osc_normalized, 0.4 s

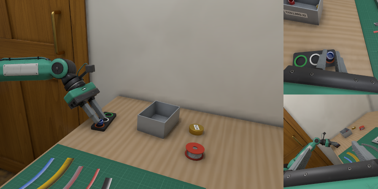R 589 -190 273, 38 92 -7, 85 -37 -38, 110. L 703 249 37, 70 -17 -70, -25 -97 -1, 21. Camera 1008 -366 410, -23 89 -39, 96 26 4

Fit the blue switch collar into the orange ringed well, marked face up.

[0.000, -0.003, 0.000, 0.000, 0.000, 0.000, -1.00, -0.011, 0.003, -0.032, 0.000, 0.000, 0.000, 0.77]
